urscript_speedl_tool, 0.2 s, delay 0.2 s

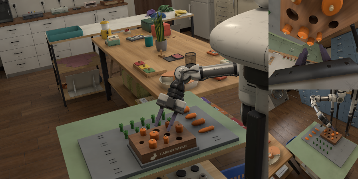R 37 638 1085, -47 76 -45, 87 32 -37, 41. Base. Camera 784, -5 39 92, 99 12 0

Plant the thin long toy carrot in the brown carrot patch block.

speedl(in_tool([0.060, 0.165, -0.155, 0.16, 0.22, -1.97]), a=5)
rq_move(176)
set_base([0.000, 0.000, 0.00])
